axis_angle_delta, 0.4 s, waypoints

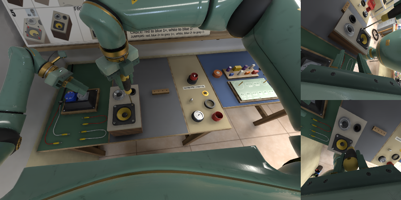R 390 61 281, 0 0 -100, 64 -77 0, 31. L 445 267 186, -25 -70 -67, -83 -20 52, 40. Base. Head -5 59. Camera 126 -5 596, 51 -4 -86, -9 -100 0

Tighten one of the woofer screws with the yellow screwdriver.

right position: -0.2 0.1 0.1; rotation: 0.01 0.00 1.00 56.2; gripper: 0.1
left position: 0.0 0.0 0.0; rotation: -0.46 0.35 -0.82 0.5
base: 0.0 0.1 0.0
head: 0.7 -0.2
